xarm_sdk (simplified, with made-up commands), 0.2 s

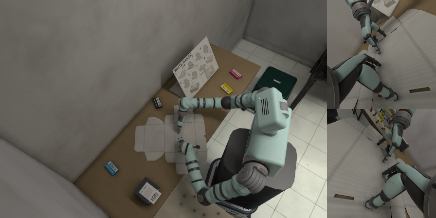R 507 -92 12, 0 0 -100, 4 100 0, 57, tips 13 -8 103, 13 86 105, 5 37 62. L 456 38 13, 0 0 -100, -72 70 -1, 58, tips 13 10 103, 13 -84 105, 5 -37 62. Base. Camera 260 634 1542, 24 -46 -86, -93 -36 -6
right.set_servo_cartesian([507.1, -91.6, 12.2, 179.8, 0.0, 177.5])
right.set_gripper_position(599)
right.move_thumb(13.2, -8.0, 103.3)
right.move_index(12.6, 86.2, 104.7)
right.move_middle(5.3, 36.6, 62.2)
left.set_servo_cartesian([455.9, 38.1, 12.6, -179.6, 0.0, -134.2])
left.set_gripper_position(610)
left.move_thumb(12.6, 10.2, 102.9)
left.move_index(12.7, -83.7, 104.9)
left.move_middle(5.2, -36.7, 62.2)
base.move(0.0, 0.0, 0.0)

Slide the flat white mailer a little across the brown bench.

right.set_servo_cartesian([507.3, -91.3, 10.8, 179.7, -0.1, 177.4])
right.set_gripper_position(578)
right.move_thumb(13.1, -5.6, 103.9)
right.move_index(12.6, 89.8, 103.2)
right.move_middle(5.3, 36.6, 62.3)
left.set_servo_cartesian([455.4, 39.2, 10.1, -180.1, 0.0, -134.2])
left.set_gripper_position(566)
left.move_thumb(12.7, 11.0, 102.9)
left.move_index(13.7, -74.5, 107.0)
left.move_middle(5.2, -36.7, 62.4)
